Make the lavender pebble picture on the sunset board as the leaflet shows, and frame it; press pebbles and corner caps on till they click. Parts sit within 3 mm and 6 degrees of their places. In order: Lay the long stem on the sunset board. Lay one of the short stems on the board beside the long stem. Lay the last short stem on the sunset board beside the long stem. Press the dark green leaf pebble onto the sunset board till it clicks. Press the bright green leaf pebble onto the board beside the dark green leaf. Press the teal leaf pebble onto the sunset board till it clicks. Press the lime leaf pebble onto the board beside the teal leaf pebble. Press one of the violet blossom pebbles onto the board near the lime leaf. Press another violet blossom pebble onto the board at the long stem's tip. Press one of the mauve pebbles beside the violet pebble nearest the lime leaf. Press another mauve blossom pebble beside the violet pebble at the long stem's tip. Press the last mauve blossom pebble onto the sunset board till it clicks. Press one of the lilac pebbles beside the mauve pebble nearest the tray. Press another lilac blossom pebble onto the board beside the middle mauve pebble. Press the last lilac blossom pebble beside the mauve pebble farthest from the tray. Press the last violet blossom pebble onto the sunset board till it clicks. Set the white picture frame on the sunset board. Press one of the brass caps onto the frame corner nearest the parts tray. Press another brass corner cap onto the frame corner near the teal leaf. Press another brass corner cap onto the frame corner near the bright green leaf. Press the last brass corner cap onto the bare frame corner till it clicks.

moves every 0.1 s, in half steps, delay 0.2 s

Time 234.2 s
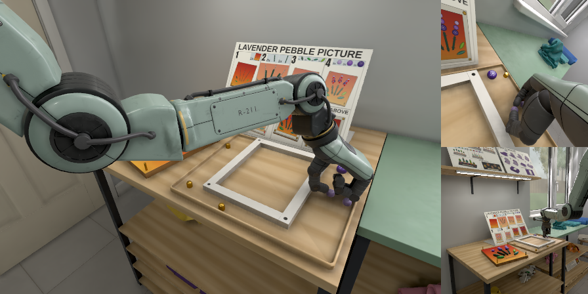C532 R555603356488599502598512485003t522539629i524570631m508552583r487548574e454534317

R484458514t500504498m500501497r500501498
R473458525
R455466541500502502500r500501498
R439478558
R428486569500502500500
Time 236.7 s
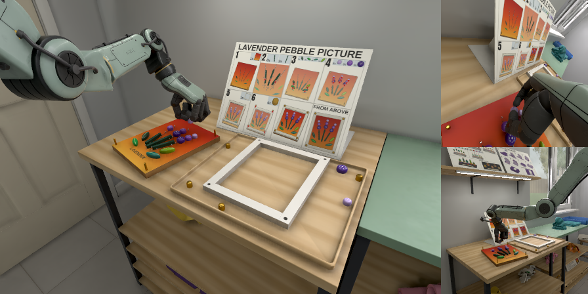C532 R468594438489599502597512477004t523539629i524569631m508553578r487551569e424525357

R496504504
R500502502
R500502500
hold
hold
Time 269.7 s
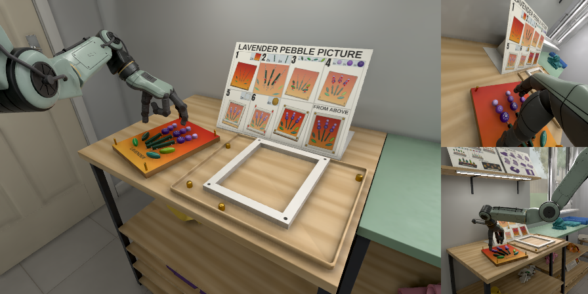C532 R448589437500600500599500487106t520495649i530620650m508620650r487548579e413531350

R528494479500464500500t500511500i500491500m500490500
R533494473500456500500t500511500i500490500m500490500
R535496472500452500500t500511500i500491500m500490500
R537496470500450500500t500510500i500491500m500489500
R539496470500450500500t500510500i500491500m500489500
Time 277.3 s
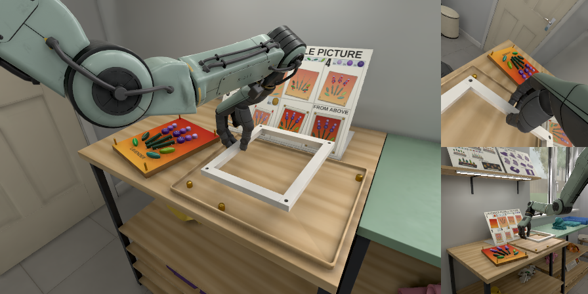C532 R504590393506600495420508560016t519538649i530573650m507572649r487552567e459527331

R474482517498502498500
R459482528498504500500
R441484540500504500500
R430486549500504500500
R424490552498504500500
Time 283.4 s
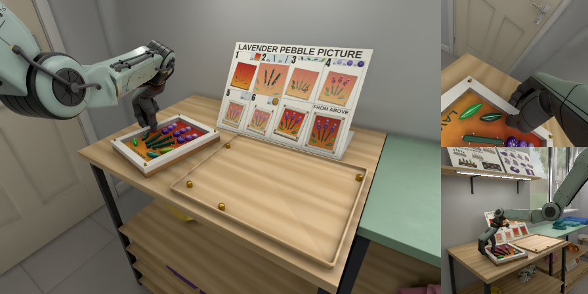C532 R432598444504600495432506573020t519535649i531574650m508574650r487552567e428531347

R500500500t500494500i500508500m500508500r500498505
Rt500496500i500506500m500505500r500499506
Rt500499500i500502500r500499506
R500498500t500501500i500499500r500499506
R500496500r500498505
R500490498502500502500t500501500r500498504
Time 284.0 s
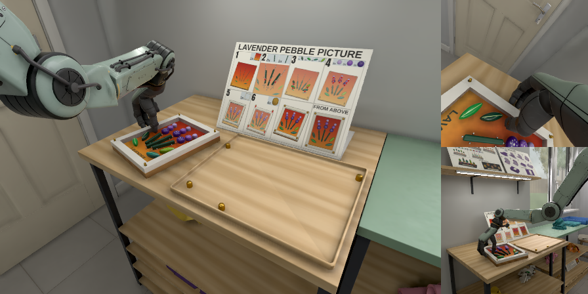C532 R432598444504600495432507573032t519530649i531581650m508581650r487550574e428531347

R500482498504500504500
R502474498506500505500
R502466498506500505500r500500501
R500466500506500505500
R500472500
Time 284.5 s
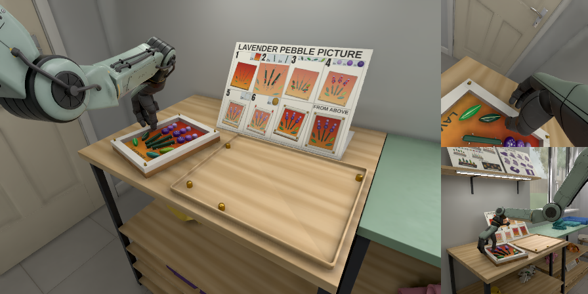C532 R432593444501600498432502574031t519531649i531580650m508581650r487548579e428532344

R500482500
hold
hold
hold
Rt500499500i500502501m500499500
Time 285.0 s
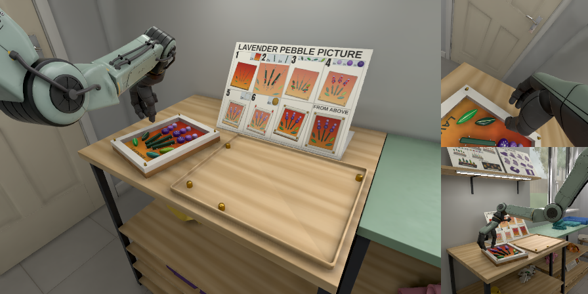C532 R432588444500600500432500574031t519531649i531580650m508581650r487548580e428532344

Rt500490502i499513503m499491495
Rt500474502i496529502m498475473
Rt500465500i492535499m499474454
Rt501469497i494529496m499486452
Rt500480496m501497471
Ri495506498m502498491
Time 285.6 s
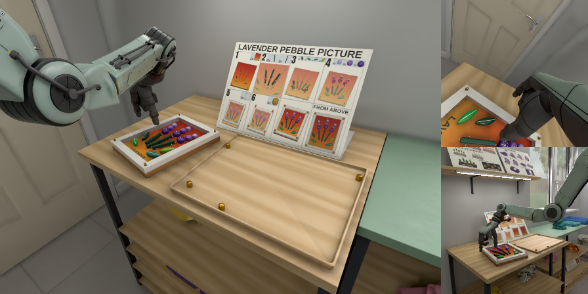C532 R432588444500600500432500574071t519496650i524619651m506553603r487548580e428532344

Rt500496499i496502499m501499496
hold
R504498496500502500500t500509501i499497501
R513496493500508500500t500513502i500493502
R528494487502514502500t500513501i500491502
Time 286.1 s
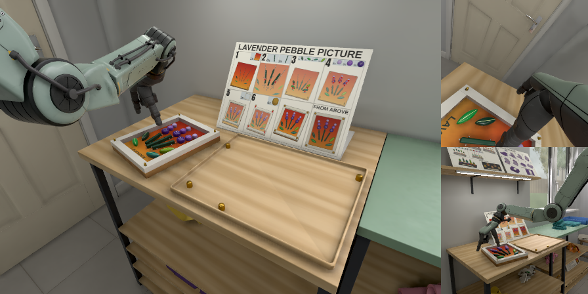C532 R433588444500600500433500574080t519489648i519625649m508552590r487548580e428533344

R542492482506520505500t500511500i500490501
R551492477506526505500t500510500i500490500
R555494474506528503500t500509498i500491499
R557494474506530503500t500509493i500491499
R555494474508530503500t501511486i500491495
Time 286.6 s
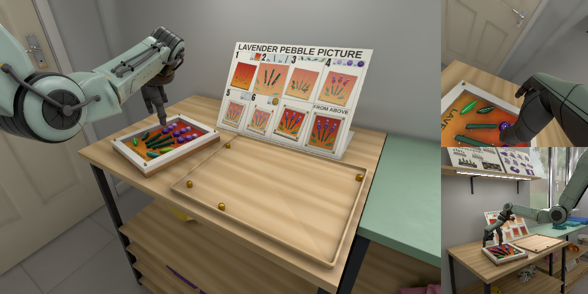C532 R443586439497600504447495585055t520507649i520609650m508552590r487548580e429536337

R555496474508528503500t502510482i500490489
R555498474506528503500i502491485
R555498474506528501500t501506494i502492486
R555498474506528501500t500507499i502492492
R555500474506530501500t500510500i501491497
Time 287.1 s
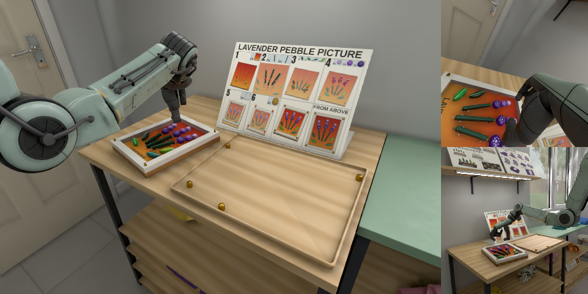C532 R459584432496599512473488596031t522522629i521592636m508552590r487548580e429540326

R555500476508530499500i501490499
R555502474508528499500i501490500
R555502474508528499500t501503499i501495500
R553504476506530499500t501505499i501496500
R553506476504530498500t500497499i500498499m500500499r500500499
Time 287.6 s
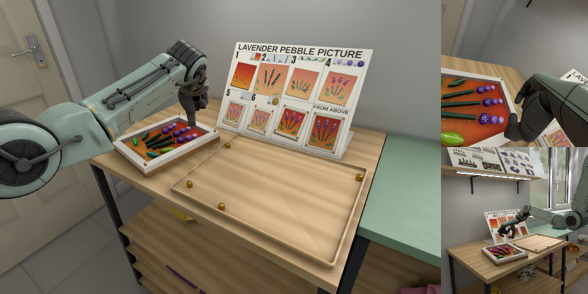C532 R476584424500598520504480598012t522534629i523577631m508552590r487548580e427543316

R553506476502528498500t500497500i500499500m500501500r500501500
R555506476500528498500t500500501i500499500r500501500
R553512476500528498500t500503500r500500501
R551518477500528498500t500505500
R546526481500526500500t500501499i500498499m500499499r500499499
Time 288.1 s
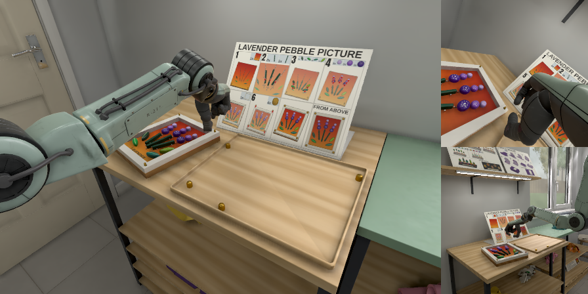C532 R491586417506597522530477593010t522535629i524575630m508553590r487549580e426544312

R540534482498522500500t500502499i500496499m500499496r500500496
R530534487498516498500t500501500i500501500m500499500r499500500
R515528494500508498500t500501500i500499500m500500501r500500501
R504520496500504498500t500501501i500502501r500500502
R500510498m500501501
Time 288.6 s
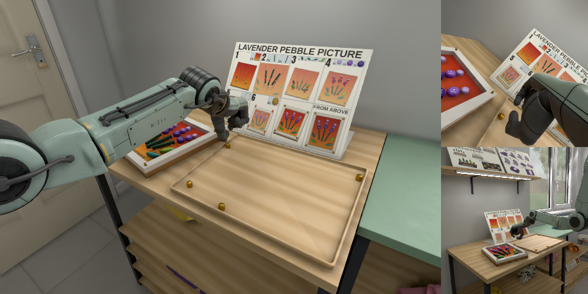C532 R501594413510597520546478586006t522538628i524573630m508552588r486548579e426544311

R500506500
hold
hold
hold
R491502505
R485508510
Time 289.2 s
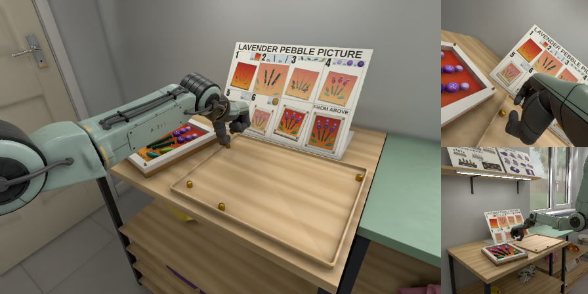C532 R501596413511597520547477585006t522538629i524574631m508553590r486548580e426544311

R487522509
R493532505
R498532504
R500524502
R500516500
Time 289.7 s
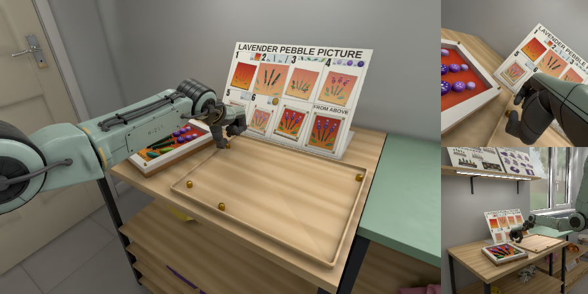C532 R499602415511597520547478585006t522538629i524574631m508553590r486548580e426544312

R500510500
hold
hold
R500500500
hold
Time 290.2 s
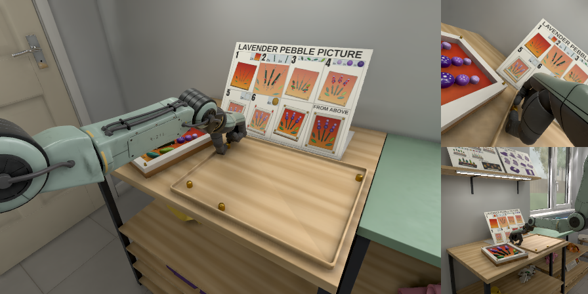C532 R499605415511597520547477585006t522538629i524574631m508553590r486548580e426544312

Rt500501500i500498500
Rt500505500i500495500
Ri500495500
Rt500504500i501495500
Rt500499499i500499499
Rt500501498i500497498m500500498r500500499
Rt500502498i500496498m500499496r500500496
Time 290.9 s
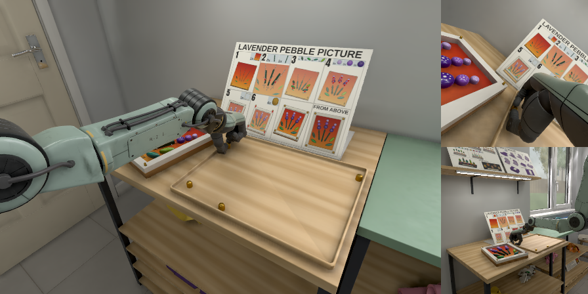C532 R499605415511597520547477585001t522542629i524570631m508553590r486548580e426544312

R500496500t500504498
R500492500m500500496r500500496
R500488500i501496498m500500496r500500497
R500482500m500500496r500500497
R498472500m500500496r500501497
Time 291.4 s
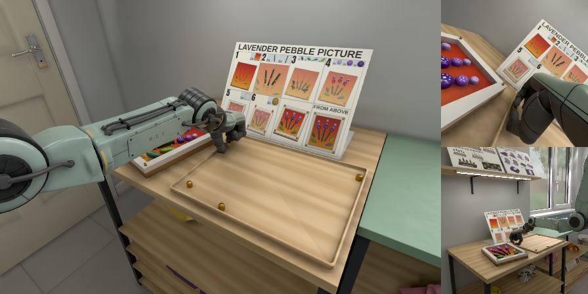C532 R499604415511597520547477585001t522541628i524570631m508552584r486549575e426544312

R498464504
R493460509m500501497r500501497
R488458517
R481466526
R474476533
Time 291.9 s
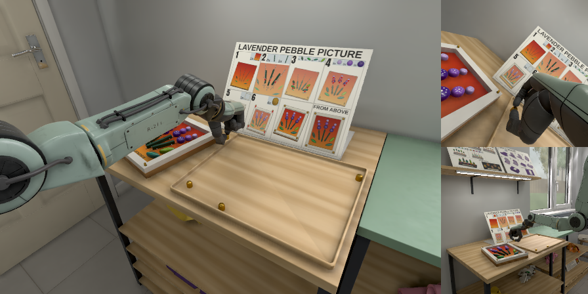C532 R498595417511597520547477585001t522541628i525570631m508553579r486550570e425544312

R472492539
R474502539
R479508530
R486508519
R491506509
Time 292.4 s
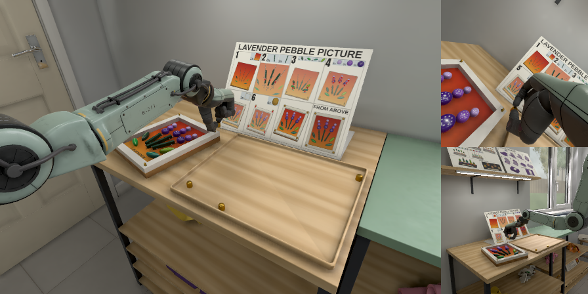C532 R491591425511597520547478585002t522541628i525570631m508553578r486550569e425543316

R496504504
R500504502
hold
R500500500
hold
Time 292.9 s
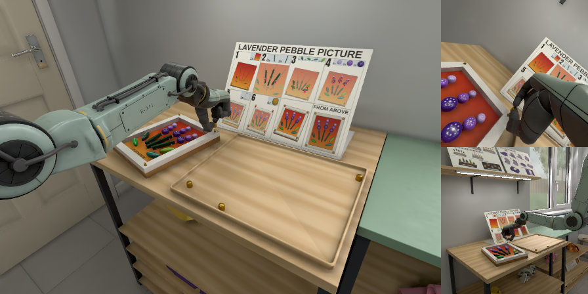C532 R489593428511597520547477585002t522541628i525570631m508553578r486550569e425543317

hold
R500506498
R500510498
hold
R500502500
R498506500
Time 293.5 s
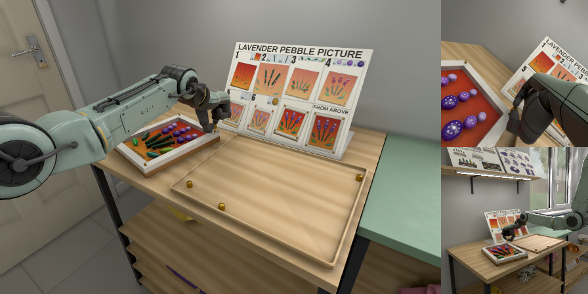C532 R489594428511597520547477585002t522541628i525570631m508553578r486550569e425543317

R498512500
R500510498t501504499r500501500
hold
R500500500
hold
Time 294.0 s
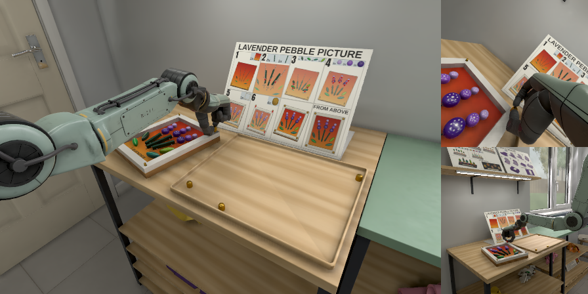C532 R489596428511597520547477585001t522541629i525570631m508553578r486550569e425543317

R500500500t501505498i501495498
R500504500t501508496i501492496
R500508500t502511495i502490495m500500499r500500499
R500514500m500501498r500501499
R500518500t501512495
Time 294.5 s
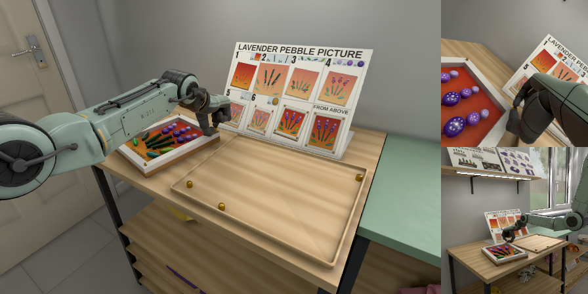C532 R489597428511597520547477585001t523541629i524569631m508553578r486551569e425543317

R498522500t501511495r500501499
R500524502
hold
hold
R498512500
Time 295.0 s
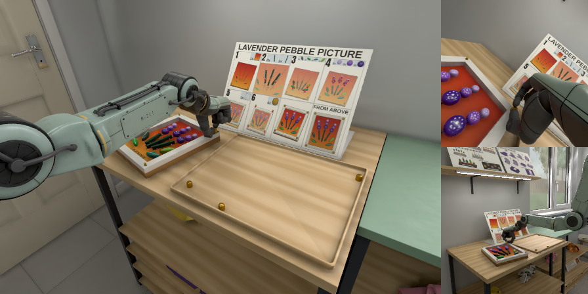C532 R489598428511597521547476585002t523541628i525569630m508554576r486552568e425543317

R498502500
R500496500
R500492500
hold
hold
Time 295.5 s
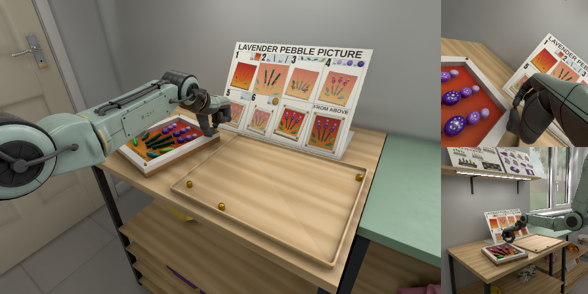C532 R489597428511597519547478586001t522542629i525569631m508554576r486552568e425543317

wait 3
R500496500t500506497i500495497
R500498500t500500499i500500499
R500500500t500499500i500501500
hold
Rt500499500i500502500
Rt500498500i500502500
R498498500t500495500i500505500m500500501r500500501
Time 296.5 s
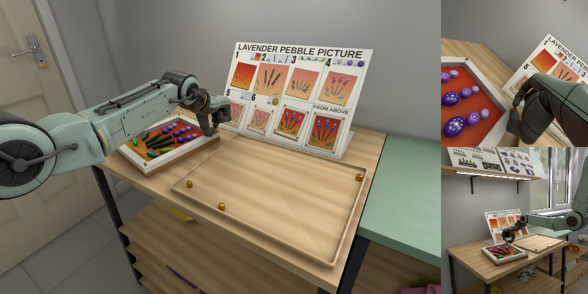C532 R489597428511597520547477585003t522540629i525570631m508554576r486552568e425543317

R498494500498500502500t500497500i499505500m500499506r500498505
R500488500t500499500i499503499m500498509r500497508
R500480498496500502500i499501499m500499509r500497508
R498476486494500503500m500500506r500499506
R493474469491500505500m500500504
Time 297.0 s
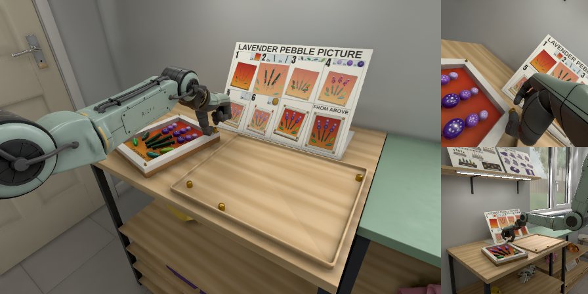C532 R489594428510598518547479586008t522537629i524575631m508552585r486549576e426543317

R490480447487500507500r500500502
R484486428483500508500
R481490417483500510500
R481494413481502510500
R479498413481500510500
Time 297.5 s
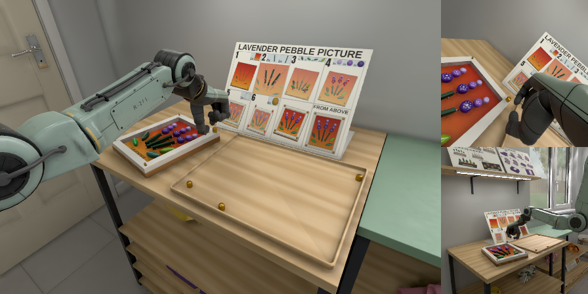C532 R485589411504600506548493587008t522537629i524575630m508552589r486548579e422545310

R480500411481500512500
R480502411483500510500
R482506411485500508500
R480516409
R479524413496500502500
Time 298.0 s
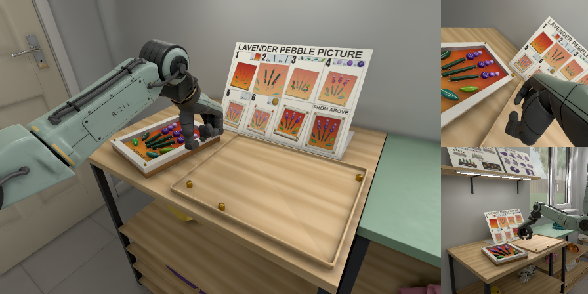C532 R479589386495600492549510587008t522537629i524575630m508552589r486548579e415546300

R483528432
R489532453
R493530471
R496524485
R499514494
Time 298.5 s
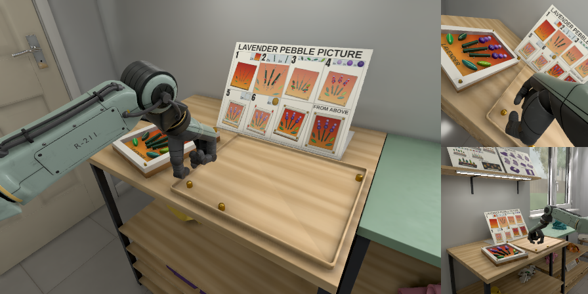C532 R475596369494599490548511587008t522537629i524575630m508552589r486548579e404546290

R500508498
R500504500
R500502500
R500502500
hold
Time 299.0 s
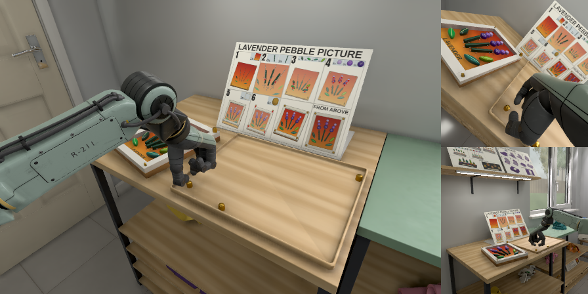C532 R475599369494599490548512587008t522537629i524575630m508552589r486548579e404546289

hold
hold
R495502508
R491506513
R493510511
R495514508
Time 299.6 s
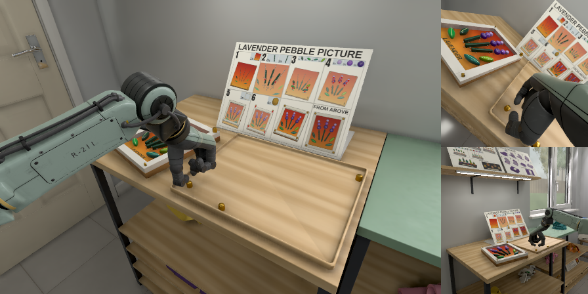C532 R474599370494599490548512587008t522537629i524575630m508552589r486548579e404546289

R498518504
R500520502
R500516500
R500512500
hold
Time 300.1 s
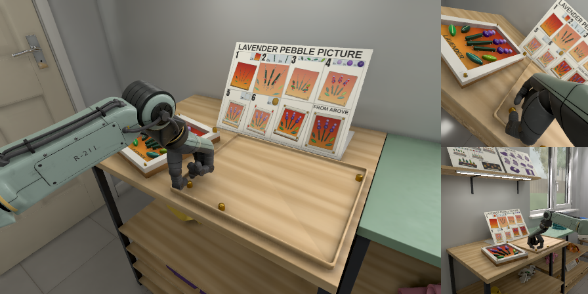C532 R473603371494599490548512587008t522537629i524575630m508552589r486548579e404546289

hold
hold
Rt500503500i500497500
Rt500504500i500495500
Rt500504500i500495500
Rt500503500i500495500
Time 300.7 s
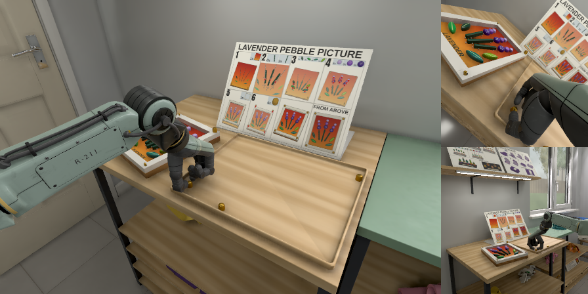C532 R473605371494599490548512587007t522538629i524575630m508552589r486548579e404546289

Rt500502500i500495500
Rt500498500i500499500
Rt500501498i500498498m500500499r500500499
Rt501503498i501497498m500500496r500500496
R500498500t501505498i501496498
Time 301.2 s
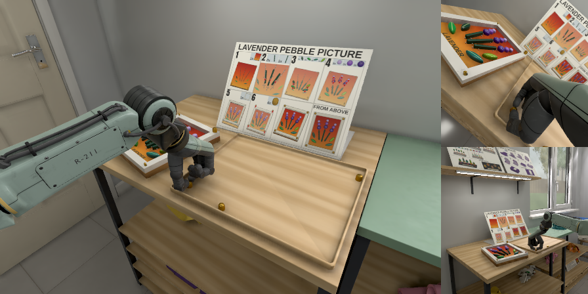C532 R473605371494599490548512587001t522540629i524569631m508552589r486548579e404546289

R500496500m500500496r500500496
R500490500m500500496r500500497
R500484500m500500496r500500497
R498476500m500500496r500501497
R498468502
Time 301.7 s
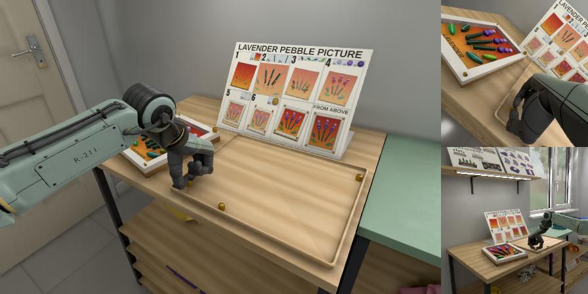C532 R473603371494599490549512587001t522541629i525569631m508552583r487549573e404546289

R491462505m500501497r500501498
R479454512
R460458520r500501498
R438470529
R423484538
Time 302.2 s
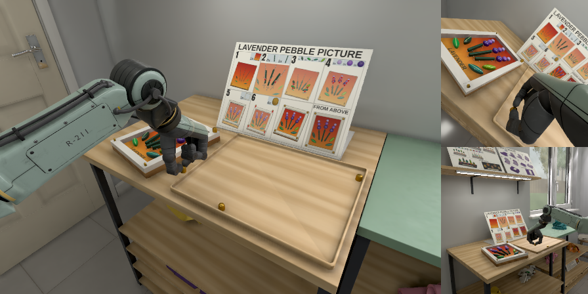C532 R468592374495599490549511587001t522541629i525569631m508553578r486550570e404546288

R419496541
R425504538500498502500
R440508530
R457510521
R472510515
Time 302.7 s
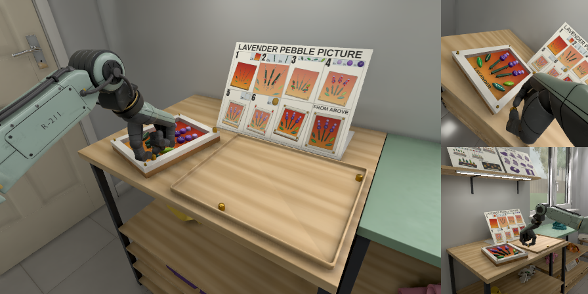C532 R448591384495599489548512587001t522541629i525569631m508553578r486551569e406546285

R483508508
R491506505
R496504502
hold
R500500500
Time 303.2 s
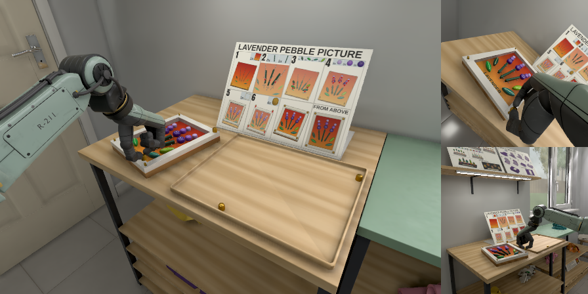C532 R443593386494599489548512587001t522541629i525569631m508553578r486551569e407546284

hold
hold
R500506500
R500510498
R500508498
R500504498
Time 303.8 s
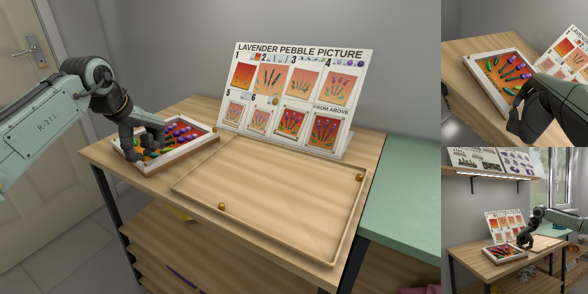C532 R443594386494599489548512587001t522541629i525569631m508553578r486551569e406546284

R500508498
R500514500
hold
R500502500
hold
